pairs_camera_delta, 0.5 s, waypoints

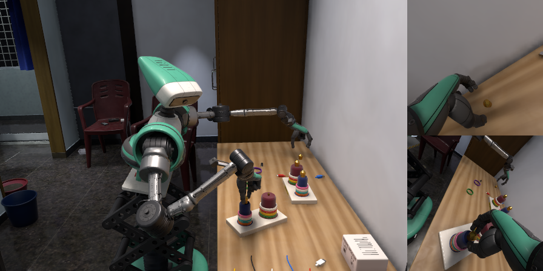R 152 228 1199, 4 94 34, 36 -33 87, 25, tips 15 27 125, 24 67 125, 6 67 125, -10 40 66, -21 39 60. L 531 55 1787, 4 94 33, -100 5 -1, 64, tips 15 -7 125, 24 -86 125, 7 -86 126, -10 -40 66, -22 -39 60. Base. Camera 742, -4 -94 -33

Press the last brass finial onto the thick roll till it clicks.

R: position x=+1 y=+1 z=+0 rotation rx=+0.0 ry=+0.0 rz=-0.1 grip=-8 thumb thumb_x=+0 thumb_y=+5 thumb_z=+0 index index_x=+0 index_y=-4 index_z=+0 middle middle_x=+0 middle_y=-3 middle_z=+0 ring ring_x=+0 ring_y=+0 ring_z=+0 little little_x=+0 little_y=+0 little_z=-1 | L: position x=+0 y=+1 z=+0 grip=-1 thumb thumb_x=+0 thumb_y=+0 thumb_z=+0 index index_x=+0 index_y=+0 index_z=+1 middle middle_x=+0 middle_y=+0 middle_z=+0 ring ring_x=+0 ring_y=+0 ring_z=+0 little little_x=+0 little_y=+0 little_z=+0 | base forward=+0 left=+0 turn_left=+0.0
